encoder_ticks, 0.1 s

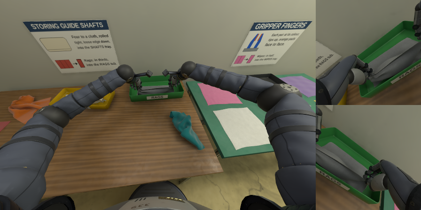R joints 85 30 -89 83 56 -56 54, 683 -93 935, 8 8 -99, 98 17 9, 0, tips 18 47 122, 26 56 126, 5 52 124, -13 49 122, -28 51 109. L joints 68 30 -65 92 37 -77 58, 660 120 935, 9 -6 -99, -99 -5 -9, 0, tips 16 -57 117, 25 -46 124, 3 -51 125, -12 -47 122, -27 -49 110. Torso joints 656. Base. Head 0 48. Camera 130 0 1365, 67 0 -74, 0 -100 0
3018,2394,1031,2994,2682,1408,2660,0,18,47,122,26,56,126,5,52,124,-13,49,122,-28,51,109,2820,2394,1313,3090,2472,1167,2711,0,16,-57,117,25,-46,124,3,-51,125,-12,-47,122,-27,-49,110,656,0,0,2048,2047,2594

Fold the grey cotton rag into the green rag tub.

3010,2371,1034,2942,2691,1426,2633,0,19,69,109,20,38,117,4,47,121,-13,49,122,-28,51,109,2821,2377,1313,3041,2473,1192,2689,0,19,-69,110,20,-36,119,4,-44,121,-12,-47,122,-27,-49,110,656,0,0,2048,2048,2594
